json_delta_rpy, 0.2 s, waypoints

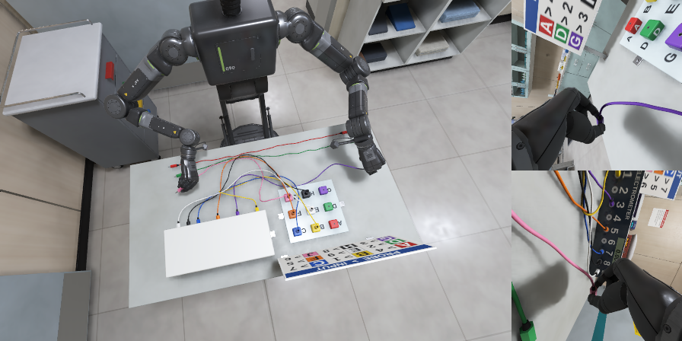R 418 -347 71, 40 -74 -54, 88 47 0, 3, tips 15 33 125, 16 58 126, 7 44 63, -10 42 57, -22 41 52. L 508 447 95, 4 45 -89, -100 -1 -5, 3, tips 15 -34 124, 16 -59 126, 7 -44 64, -10 -42 57, -22 -41 52. Base. Camera 770 -48 1003, -36 3 -93, 19 98 -5

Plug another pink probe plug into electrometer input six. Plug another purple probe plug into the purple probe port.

{"right": {"position": {"x": 12.6, "y": 17.3, "z": 3.7}, "rotation": {"roll": 0.0, "pitch": 0.0, "yaw": 9.0}, "grip": 0.00, "thumb": {"thumb_x": 0.1, "thumb_y": 8.2, "thumb_z": -2.1}, "index": {"index_x": 1.2, "index_y": -8.0, "index_z": -2.3}, "middle": {"middle_x": -0.1, "middle_y": -0.1, "middle_z": 0.3}, "ring": {"ring_x": 0.0, "ring_y": 1.0, "ring_z": -0.5}, "little": {"little_x": 0.7, "little_y": -0.8, "little_z": 0.5}}, "left": {"position": {"x": 4.1, "y": -25.0, "z": 11.1}, "rotation": {"roll": -9.0, "pitch": -0.1, "yaw": 1.0}, "grip": 0.00, "thumb": {"thumb_x": -0.2, "thumb_y": -7.5, "thumb_z": -2.2}, "index": {"index_x": 1.1, "index_y": 7.8, "index_z": -2.3}, "middle": {"middle_x": -0.1, "middle_y": 0.0, "middle_z": 0.3}, "ring": {"ring_x": -0.1, "ring_y": 0.4, "ring_z": 0.2}, "little": {"little_x": 0.6, "little_y": 0.8, "little_z": 0.7}}, "base": {"forward": 0.1, "left": 0.0, "turn_left": 0.0}}
